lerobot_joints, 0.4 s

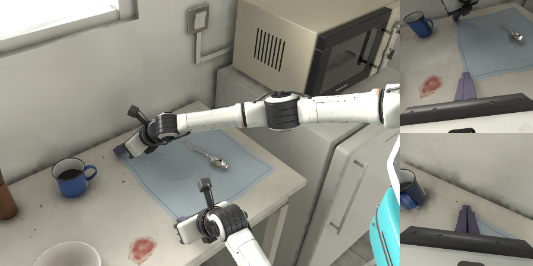R joints 67 20 -67 26 -147 39 48, 788 -406 772, 66 -31 -69, -42 -91 0, 1. L joints 42 -2 -54 76 -151 61 4, 555 -158 772, 43 -52 -74, -77 -63 -1, 0. Torso joints 313. Camera 471 470 1606, 6 -76 -64, -99 -10 3
{"right_j1.pos": 66.7, "right_j2.pos": 19.9, "right_j3.pos": -66.8, "right_j4.pos": 25.7, "right_j5.pos": -146.7, "right_j6.pos": 38.9, "right_j7.pos": 48.5, "right_grip.pos": 1, "left_j1.pos": 41.7, "left_j2.pos": -2.4, "left_j3.pos": -54.2, "left_j4.pos": 75.9, "left_j5.pos": -151.0, "left_j6.pos": 60.7, "left_j7.pos": 4.3, "left_grip.pos": 0, "t1.pos": 312.9}

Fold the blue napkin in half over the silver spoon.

{"right_j1.pos": 67.8, "right_j2.pos": 21.8, "right_j3.pos": -66.7, "right_j4.pos": 30.1, "right_j5.pos": -146.5, "right_j6.pos": 42.4, "right_j7.pos": 48.8, "right_grip.pos": 0, "left_j1.pos": 43.4, "left_j2.pos": -2.3, "left_j3.pos": -53.5, "left_j4.pos": 77.8, "left_j5.pos": -150.0, "left_j6.pos": 63.5, "left_j7.pos": 4.9, "left_grip.pos": 0, "t1.pos": 313.0}
